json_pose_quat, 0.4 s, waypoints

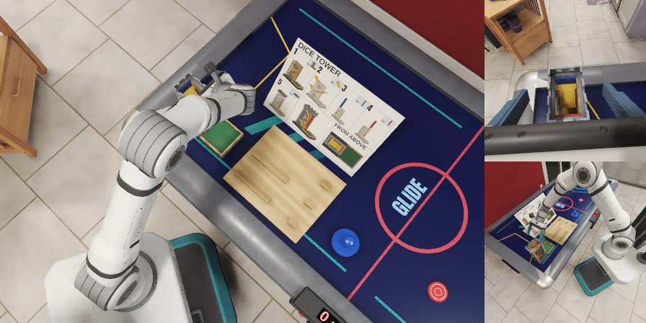R 530 -344 1054, 66 38 -64, 50 -86 0, 109. Base. Camera -57 -289 2103, 29 -10 -95, -31 -95 0
{"arm": {"position": [0.530, -0.344, 1.054], "rotation": [0.109, -0.874, -0.237, -0.409], "gripper": 0.109}, "base": [0.000, 0.000, 0.000]}

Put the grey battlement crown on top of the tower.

{"arm": {"position": [0.508, -0.357, 1.110], "rotation": [0.110, -0.874, -0.237, -0.409]}}
